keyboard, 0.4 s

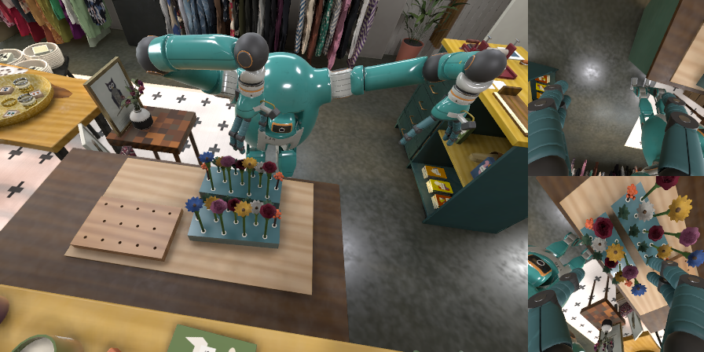R -14 477 507, 0 100 -1, -59 -1 -81, 89, tips 0 -54 145, 12 52 146, -12 53 146. L 527 500 546, 0 100 0, -100 0 -9, 126, tips 0 75 145, 12 -74 147, -12 -74 147. Base. Camera 823, 4 79 61, 100 -5 0

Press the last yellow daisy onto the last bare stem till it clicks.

R> a3 f31 w4 i1 q3 x27 thumb 0 14 0 index 0 -14 0 middle 0 -13 0
